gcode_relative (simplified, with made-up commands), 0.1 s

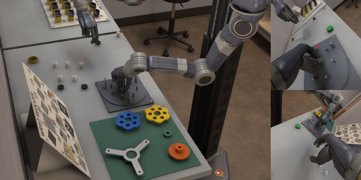R 340 -432 134, 0 0 -100, 17 99 0, 43, tips 15 17 125, 24 77 126, 6 74 125, -10 40 66, -21 40 59. L 374 -141 36, 3 -3 -100, 12 99 -3, 21, tips 16 -28 124, 24 -64 126, 6 -64 124, -10 -43 56, -22 -41 51. Base. Camera 1252 922 1125, -52 -58 -63, -76 64 4

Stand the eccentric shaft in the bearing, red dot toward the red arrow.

T1 G91 G1 X0.0 Y0.0 Z0.0 A0.0 B0.0 C0.0 S59.6
T1 M100 (thumb) 0.0 -9.5 -0.8
T1 M100 (index) -1.7 9.3 -1.3
T1 M100 (middle) 0.3 -9.6 -16.0
T2 G91 G1 X0.0 Y0.0 Z0.0 A0.0 B0.0 C0.0 S6.2
